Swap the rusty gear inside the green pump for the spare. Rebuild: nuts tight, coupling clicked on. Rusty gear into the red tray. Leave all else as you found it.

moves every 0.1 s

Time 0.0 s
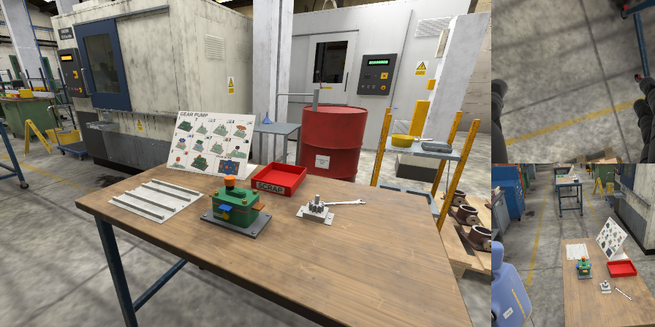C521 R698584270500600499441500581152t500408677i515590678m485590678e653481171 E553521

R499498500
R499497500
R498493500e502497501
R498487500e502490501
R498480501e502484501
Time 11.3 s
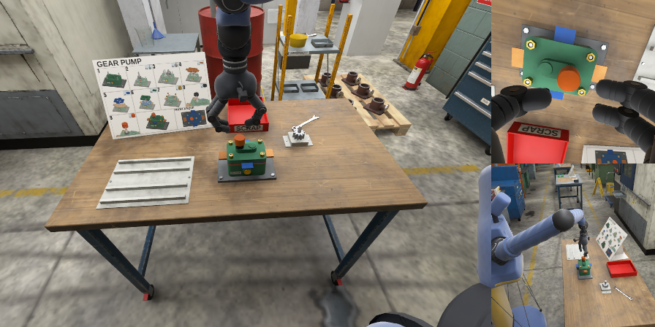C545 R498602389500600500402500480046t500465659i515533660m485533660e596479356 E488545

R504521497
R501522498
R500520498e500512507
R499515499e500509505
R499509498e501507504
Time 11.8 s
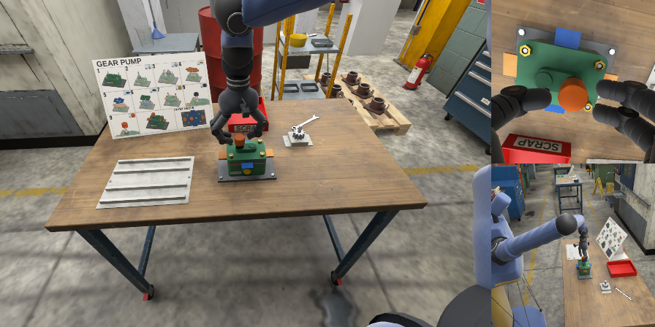C545 R499612388500600500402500480046t500465659i515533660m485533660e596484360 E488545

R499506498e501506503
hold
R499500499
hold
hold
Rt500503499i500495500m500495500
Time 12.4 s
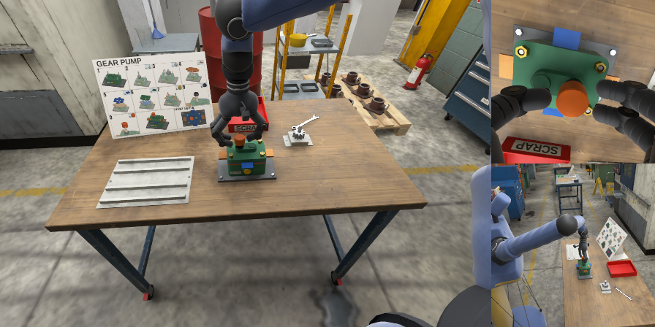C545 R499614388500600500402500480046t500465659i515533660m485533660e595485360 E488545

hold
Rt500503500
Rt500506500i500495500m500495500
Ri500495500m500495500
Rt500504500
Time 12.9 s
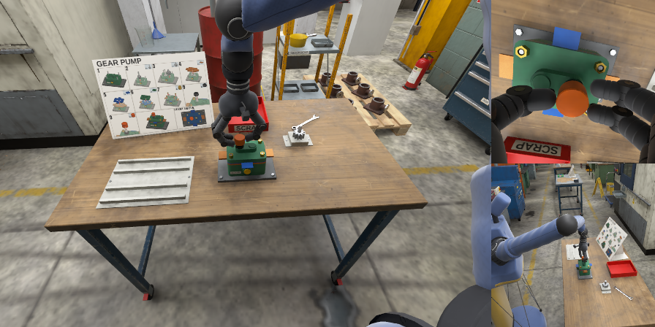C545 R499614388500600500402500480032t500471658i515526660m485526660e595485360 E488545

Rt500498500i500495500m500495500
Ri500496500m500496500
R499499499i500496500m500496500
Ri500496500m500496500
Ri500500501m500495500
Ri500501500m500499500
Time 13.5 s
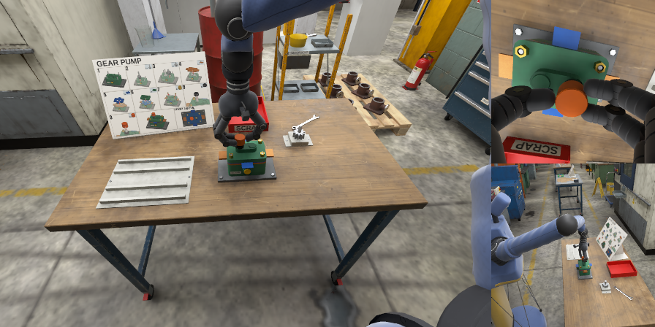C545 R499614388500600500402500480028t500469658i515521660m485519660e596485360 E488545

Rt500508498i500496498m500497498
Rt500516494i500490495m500491495
Rt500521490i500484492m500485492
Rt500516493i500487494m500487494
Ri500486494
Rt500514494
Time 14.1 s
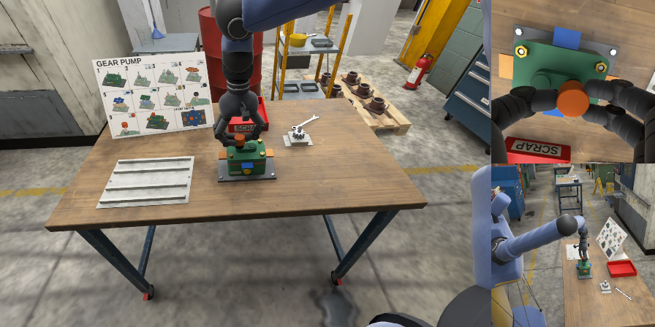C545 R499614388500600500402500480023t500474658i515521660m485520660e596485360 E488545

Rm500486493
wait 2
R499497499
R499495499
R499492499t500515493i500485492m500485492
R499488498t500517492i500483491m500484491
R498480497500498500500t500519490i500482489m500482489
R494475493500494500500t500520490i500481489m500481489
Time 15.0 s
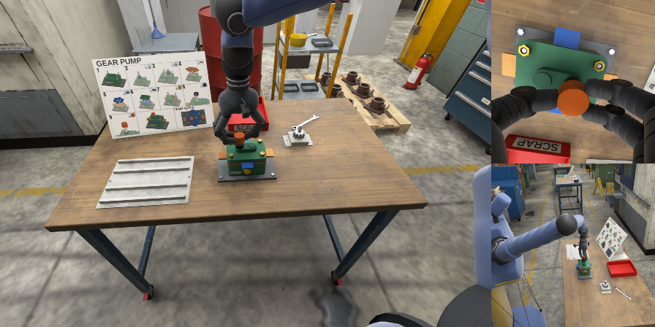C545 R499611388500600500402500479023t500475658i515521661m485520661e596483359 E488545

R483484480500485500500t500518491m500482490e489487496
R471496467501477500500t500515493i500484491m500485491
R462509457500472499500
R459517454500472499500t500517492i500483491m500484491e461501510
R459525454500472500500t500519490i500481489m500482489e458506512
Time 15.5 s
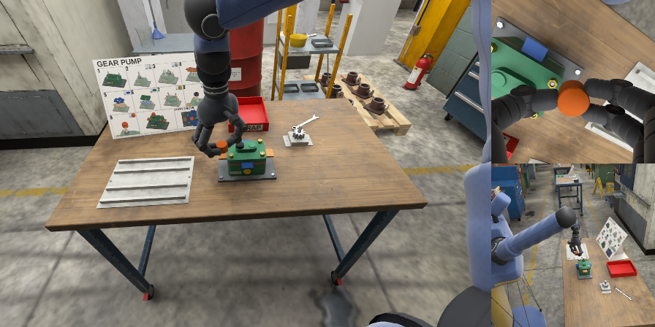C545 R485610372501600500418501443023t500475658i515520661m485520661e582479360 E488545

R463530456500474501500t500520490m500481489e458510513
R468536462499476501500e459517515
R473539468499479501500
R480540477500484501500
R488539485500489501500
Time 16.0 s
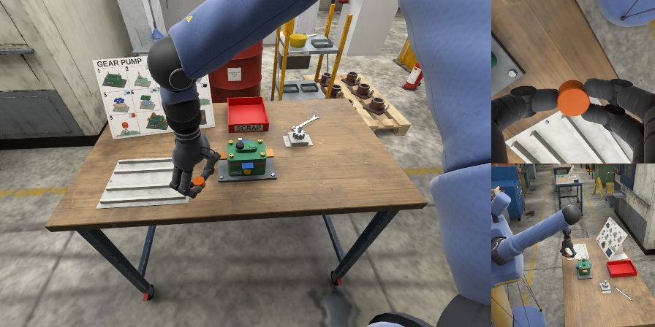C545 R469630355500600500447500415023t500475658i515521661m485520661e561487367 E488545

R494535492500494500500e485524512
R497529496500497500500e489519509
R499520498
R500513499
R499506499t500518491m500482489
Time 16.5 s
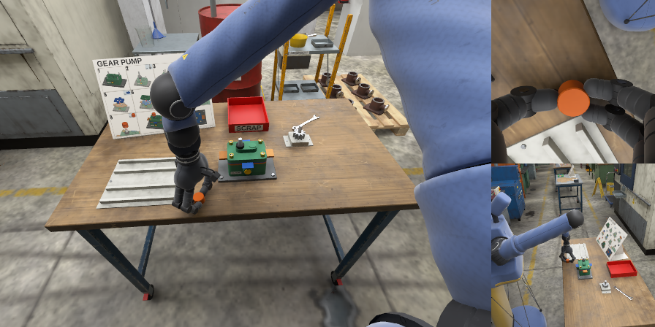C545 R468643353500600500452500412023t500475658i515521661m485520661e555496371 E488545

R499502499t500515493i500484491m500485491
Rt500513495i500485492m500486492
hold
Rt500510496i500489494m500489494
Rt500504498i500496498m500496498
R499500499t500499500i500501500m500501500
Rt500498500i500502500m500502500
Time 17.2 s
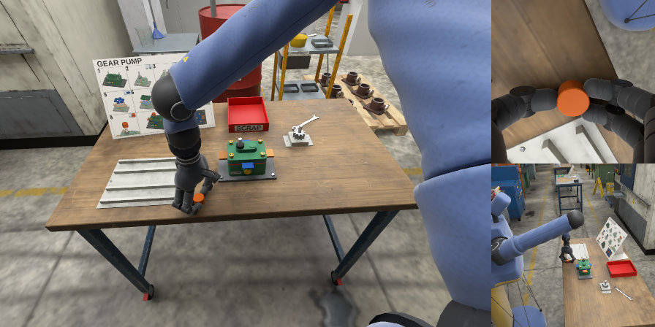C545 R468644353500600500452500412024t500474658i515521661m485520661e555497372 E488545

Rt500497500i500504500m500504500
Rt500496500i500504500m500505500
Rt500489502i500513500m500514500
Rt500492500i500510499m500511499
R499493499t500502499i500502499m500503499
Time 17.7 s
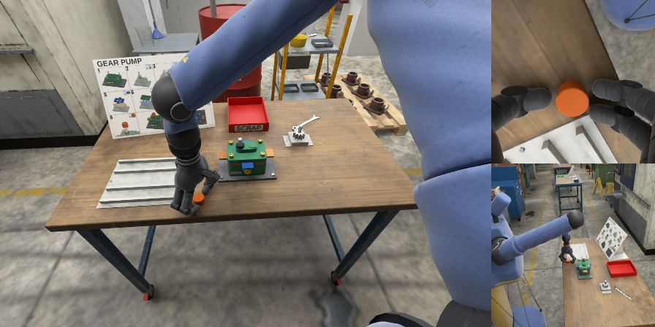C545 R468644353500600500452500412045t500464660i515532661m485531661e555497372 E488545

R500482499t500506499
R503468502e515480491
R507456507500501500500m500498500e523472487
R515450516500502500500e534470484
R523449526500503500500e542472483
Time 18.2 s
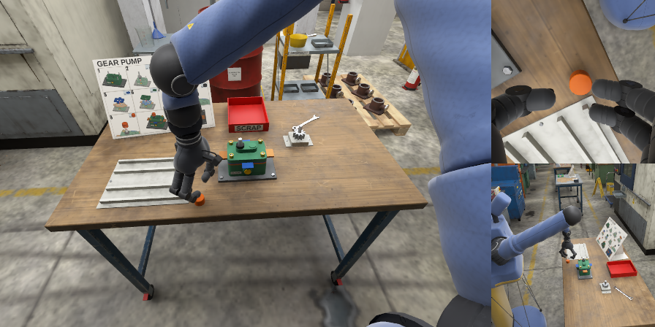C545 R471628356500600500451500413037t500470658i515529660m485529660e564485366 E488545

R531455534500504500500e547478483
R535461540500505500500e547483484
R537469543500505499500e543490486
R539474545500505499500e539494488
R537485541500505499500e532500492
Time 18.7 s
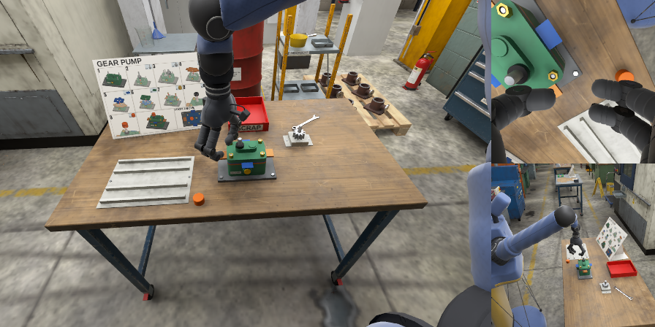C545 R487610375499600500445499417037t500470658i515529660m485529660e587477358 E488545

R533495537500505499500e526505496
R523510526e514510502
R511522512
R501526502501501499500
R498522499
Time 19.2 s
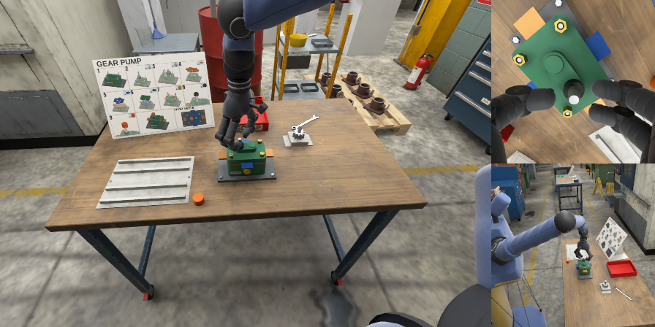C545 R499615388499600499440499420037t500470658i515529660m485529660e594482359 E488545

R499513498
R500505498
hold
hold
hold
Rt500504500i500495500m500495500
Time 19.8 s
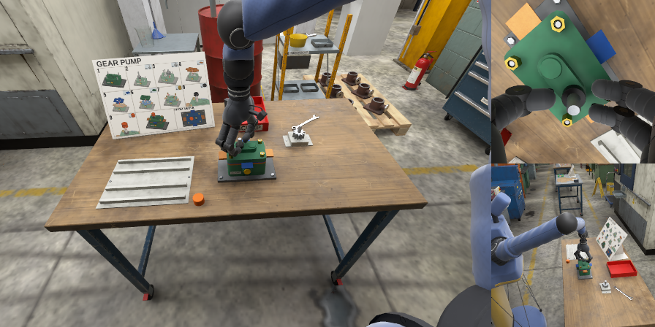C545 R499619388500600500440500420037t500470658i515529660m485529660e593484360 E488545

R499499498
Rt500504500i500495500m500495500
Rt500503500i500495500m500495500
Rt500503500i500495500m500495500
Rt500503500i500495500m500495500
